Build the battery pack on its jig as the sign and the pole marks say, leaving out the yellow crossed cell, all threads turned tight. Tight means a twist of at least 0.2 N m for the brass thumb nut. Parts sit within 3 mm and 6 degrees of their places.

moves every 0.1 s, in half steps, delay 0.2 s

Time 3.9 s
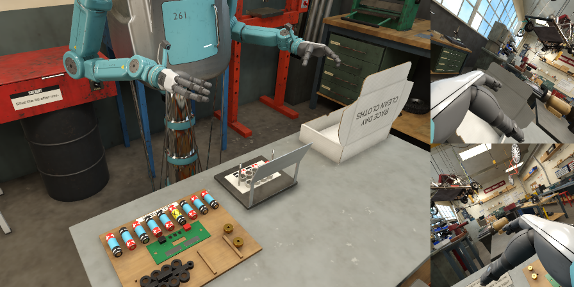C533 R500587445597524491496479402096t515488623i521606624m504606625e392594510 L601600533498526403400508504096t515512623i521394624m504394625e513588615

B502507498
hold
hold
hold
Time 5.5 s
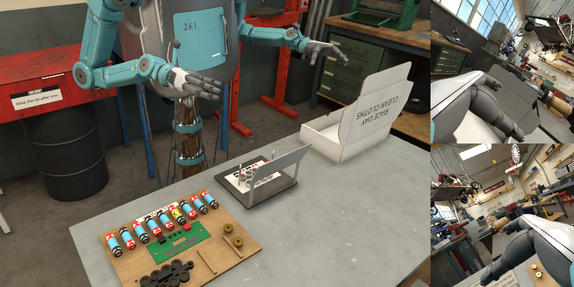C533 R505587447597524490496479402096t515488623i521606624m504606625e398602509 L607600534497526403400508505096t515512623i521394624m504394625e523593621

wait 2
Ri499500500m500496500
Ri497500500m500476497
Ri496500500m501450480
Ri495500500m502446456
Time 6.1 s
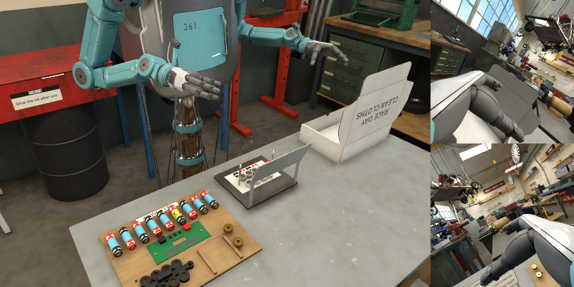C533 R505587447597524490496479402096t515488623i521606624m504605625e398602509 L607600534497526403400508505096t515512623i521394624m504394625e523593621

Rm501468457
Rm501489475
hold
Rm501499495
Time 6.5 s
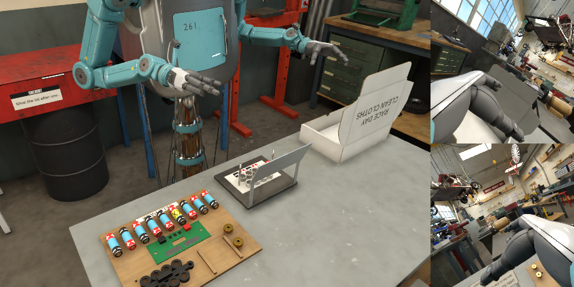C533 R505587447597524490496479402072t515488623i516605624m505546585e398602509 L607600534497526403400508505096t515512623i521394624m504394625e523593621

hold
hold
hold
hold
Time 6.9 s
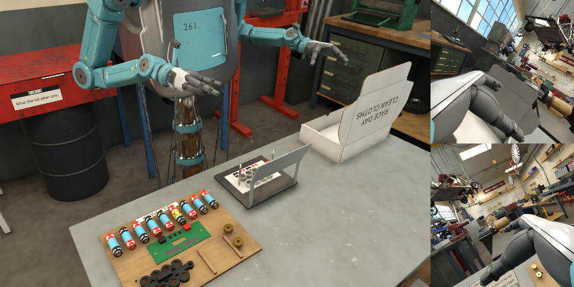C533 R505587447597524490496479402072t515488623i515605624m506544575e398602509 L607600534497526403400508505096t515512623i521394624m504394625e523593621

hold
Li501500500m501500500
Li502500500m502500500
Li502500500
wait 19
L497500490499502498500
L493498473499508496500
L489494451500514494500
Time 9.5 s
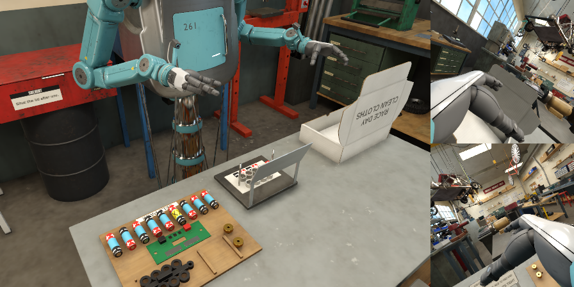C533 R505587447597524490496479402072t515488623i515605624m507544574e398602509 L607600534497526403400508505096t515512623i523395624m506394625e523593621

L481492431501520489500
L471488410500526485500e553514481
L461486395501532481500e564514476
L450482387504536476500e572512468
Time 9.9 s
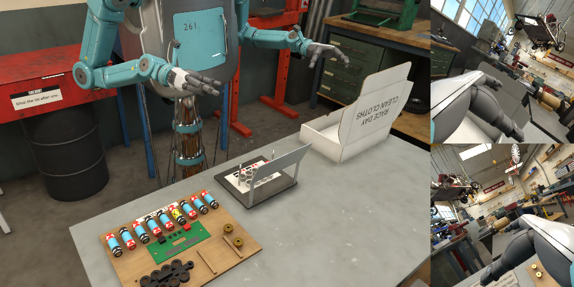C533 R505587447597524490496479402072t515488623i515605624m507544574e398602509 L603599522487526404402514517096t515512623i523394624m506394625e528596618

L439480384505538472500e579508462
L429482387505542465500e584500460
L423488395508544461500e590492459
L418494406511544456500e592482458
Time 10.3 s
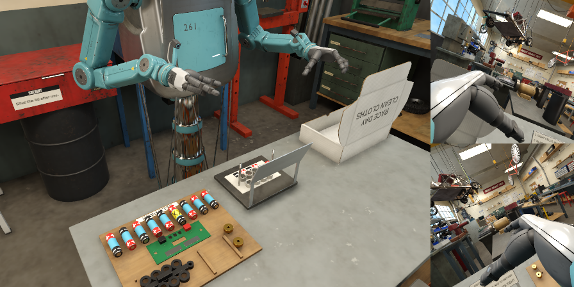C533 R505587447597524490495479402072t515488623i515605624m507544574e398603509 L590595498468533411415531542096t515512623i523394624m506394625e543598611

L418504421512544453500e590474459
L425514440513542451500e589466461
L437526459515538448500e584458466
L452536476517536448500e577450472
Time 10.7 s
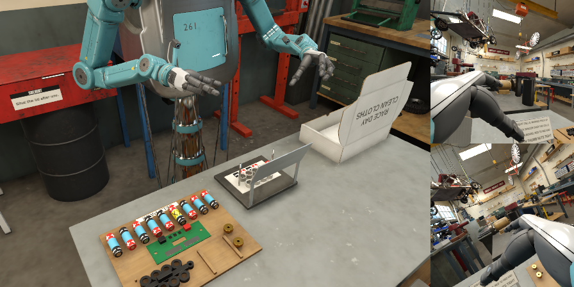C533 R505587447597524490495479402072t515488623i515605624m507544574e398603509 L574595482456549424442548565096t515512623i523394624m506394625e561595602

L468542490517532448500e570446476
L484546502517528450500e562444483
L499548513516524454500e551446488
L512544520515520458500e542448495
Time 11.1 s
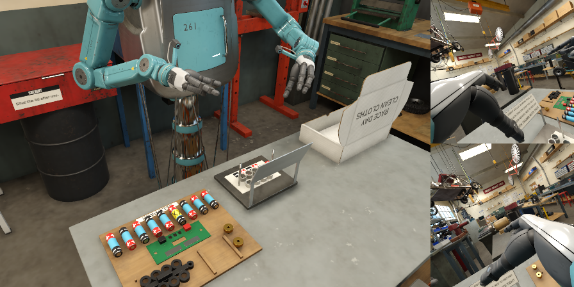C533 R505588447597524490495479402072t515488623i515605624m507544574e398603509 L564604477464575444486555583096t515512623i523394624m506394625e578586596

L519540524515516465500e534454497
L521534523512512470500e527460499
L520528521510510476500e519468501
L517520518508508483500e513474503
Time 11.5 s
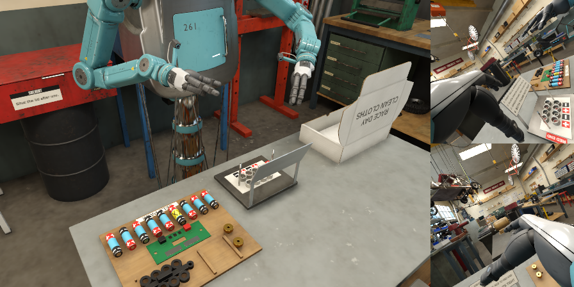C533 R505587447597524490496479402072t515488623i515605624m507544574e398603509 L567614482482588457513545588096t515512623i523394624m506394625e587575594

L512512513505504488500e509484502
L506506507
hold
hold
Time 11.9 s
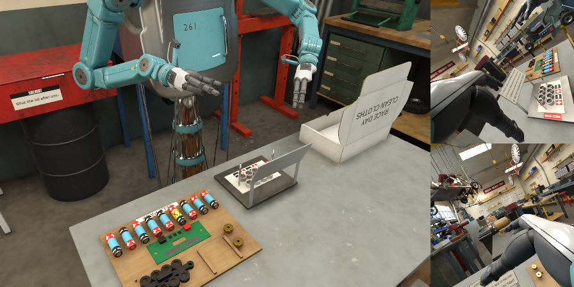C533 R505588447597524490496479402072t515488623i515605624m507544574e398603509 L571618485491592462522539589096t515512623i523394624m506394625e590569594

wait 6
R502502501495498504500t500502501i500494502 L500500500502502499500t500499500i500505501m500502500
R502506501488496510500t500507502i500487502 Lt500493501i500510501m500507500
R505512503478492518500t500512501i500484501 Lt500488501i500514501m500512500
R508518506468488527500t500512501i500489500 L499500498t500485501i501512500m500512500
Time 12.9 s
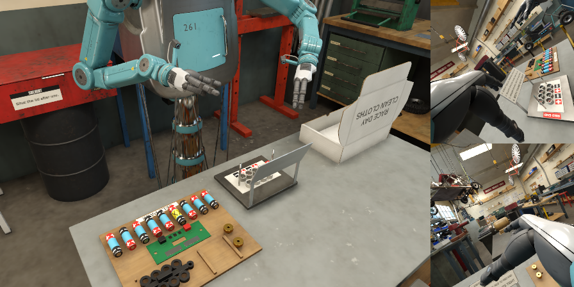C533 R505588447596525491496478403071t515488623i515604624m507544574e398603508 L571618485490592462522539589096t515512623i523396625m506394625e590569594

R510526508458484534500t500509500i500491500 Lt500487500i501511500m500512500
R510532506452482538500t500505499i500489500 Lt500488500i500511500m500512500
R508534506450480539500t500504499i500489500 Lt500487500i500511500m500512500
R506536507449478539500t500508499i500489499e474472422 Lt500488500i500512500m500512500
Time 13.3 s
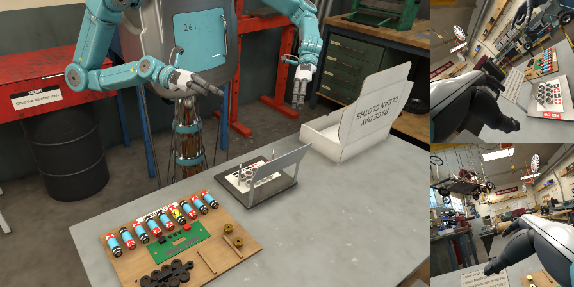C533 R506592448591541491510457410048t515502626i515587626m507544574e394602500 L571618485490592463523539589070t515496624i524413626m506409625e590569594

R504540505449476539500t500509500i500488500 Lt500490500i500511500m500512500
R501542504450476539500t500510500i500495500 Lt500491500i500506500m501507500
R501546502450476539500t500510500i500495500 Lt500498500i500503500m501505500
R498548501450476537500t500510500i500496500 Lt500497500m500503500
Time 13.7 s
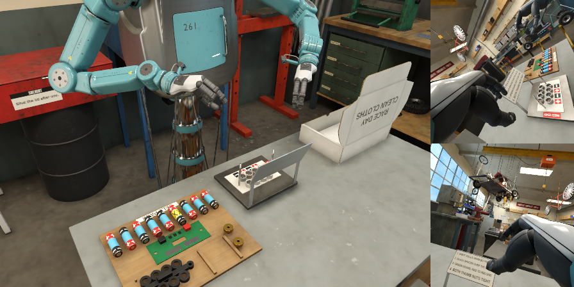C533 R507601449578561485539435435033t515510625i515572625m507544574e389596485 L571618485490592463523539589040t515481624i524428626m506425625e590569594

R496552499450476537500t500511500 Lt500498499i500502499
R495554497450474537500t500503499i500495499 Lt500493499i499504499m500504499
R493558496450474537500t501512497i502486496m500500498 Lt500499500i500501500m500501500
R490562494450472537500t500504500i500501500m499500500 Lt500496499i500501500m500502499
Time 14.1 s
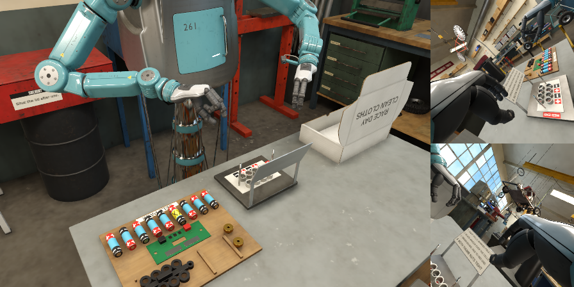C533 R506612449562573472566432469018t515522625i515566626m507544574e387590471 L571618485490592463523539589031t515477624i524431625m506430625e590569594

R485564492450472537500t500506499i500497499m500500499 Lt500502500i500498500m500499500
R484568488449472535500t500497501i499507502m500500501 Li500498500
R482572486451472534500t499498501e516482460 Lt500503501
R479574483452472536500e518482462
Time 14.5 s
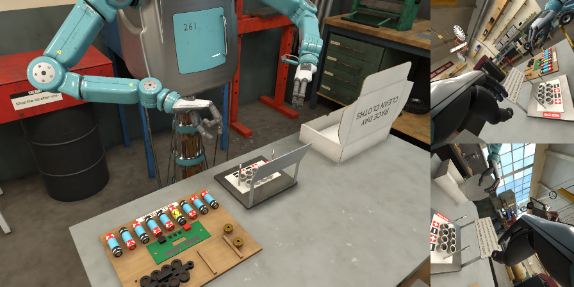C533 R503625447549574454585449508008t515530624i516561624m506544573e388585461 L571618485490592463523539589026t515473623i524432625m506432625e590569594

R476576480452472536500
R476576480454470536500
R478568481459474532500
R481554483468478526500
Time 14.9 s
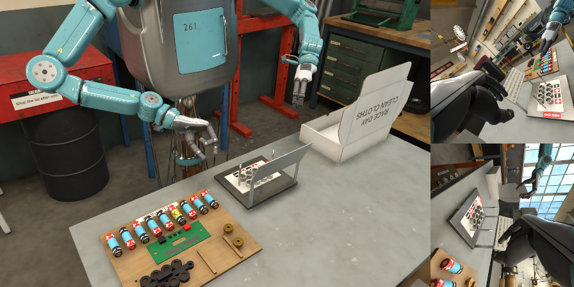C533 R499640443542566438590481540012t515528625i515565626m506544574e392582454 L571618485491592463523539589030t515476624i524431625m506431625e590569594

R486538487480486516500
R492522492488492510500
hold
R500502500
